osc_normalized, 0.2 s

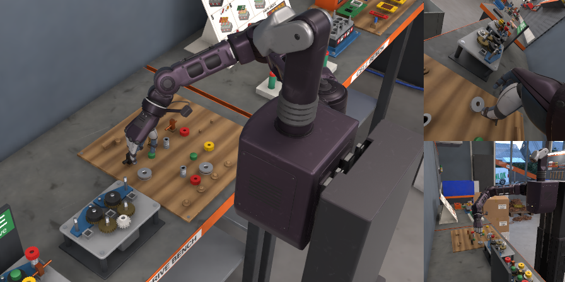R 482 -78 965, -1 0 -100, 14 99 0, 30, tips 13 10 105, 13 69 105, 5 37 63, -8 34 55, -18 33 50. Base. Camera -275 717 1990, 42 -61 -67, -81 -59 3

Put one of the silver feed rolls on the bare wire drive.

[0.003, -0.001, -0.121, 0.004, -0.004, 0.012, 0.24, 0.000, 0.000, 0.000, 0.000, 0.000, 0.000, 0.000, 0.000, 0.000, 0.000, 0.000, 0.000, 0.000, 0.000, 0.000, 0.000, 0.000, 0.000]
